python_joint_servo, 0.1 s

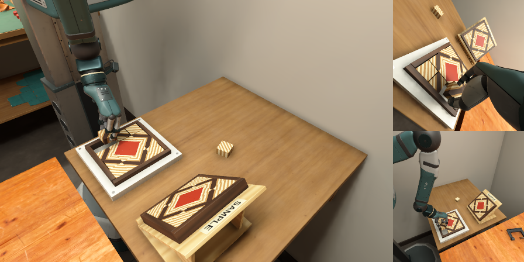R joints 26 63 140 -59 -26, 345 -143 68, -10 -25 -96, 99 -10 -7, 20, tips 14 22 124, 15 71 125, 6 45 65. Torso joints 899. Base. Camera 913 -381 575, -51 54 -67, 73 68 0
arm.servo_j([0.461, 1.105, 2.445, -1.028, -0.454])
arm.gripper.move(0.020)
arm.move_thumb(0.014, 0.022, 0.124)
arm.move_index(0.015, 0.071, 0.125)
arm.move_middle(0.006, 0.045, 0.065)
torso.move(0.899)
base.move(0.000, 0.000, 0.000)

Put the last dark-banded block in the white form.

arm.servo_j([0.457, 1.124, 2.421, -1.005, -0.462])
arm.gripper.move(0.005)
arm.move_thumb(0.015, 0.030, 0.123)
arm.move_index(0.016, 0.063, 0.124)
